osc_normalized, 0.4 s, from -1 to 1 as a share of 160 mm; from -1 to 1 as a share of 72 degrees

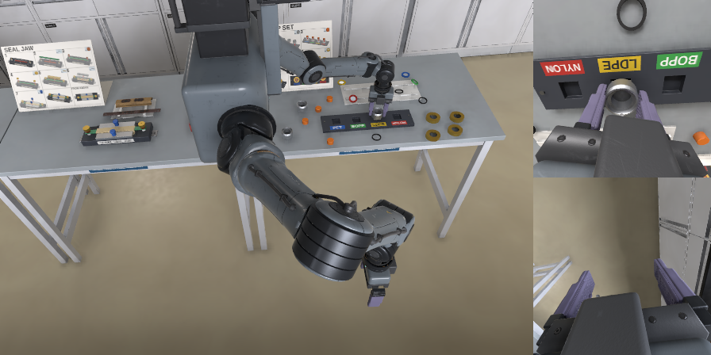R 322 -382 259, 0 0 -100, 0 -100 0, 94. L 538 494 49, 0 0 -100, -97 23 1, 47. Base. Camera 112 -843 1265, -4 64 -77, 100 -2 -6

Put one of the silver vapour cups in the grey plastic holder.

[0.000, 0.000, 0.000, 0.000, 0.000, 0.000, -1.00, 0.002, 0.000, -0.082, 0.000, -0.002, -0.001, -0.32, 0.000, 0.000, 0.000]
